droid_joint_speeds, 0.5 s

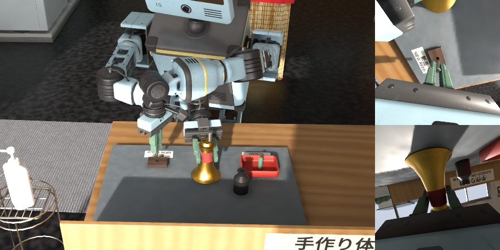R joints 122 0 -91 89 19 -68 83, 633 155 88, 87 35 -34, -37 93 0, 40. L joints 143 -1 -106 54 -65 89 124, 610 -8 80, 0 0 -100, 95 -30 0, 10. Torso joints 295. Base. Camera 1740 388 933, -81 -21 -54, -26 97 0

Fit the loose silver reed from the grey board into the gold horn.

[0.00, 0.00, 0.00, 0.00, 0.00, 0.00, 0.00, 0.76, 0.26, -0.05, 0.09, -0.43, 0.11, 0.42, 0.02, 1.00, 0.000, 0.000, 0.000, 0.000]
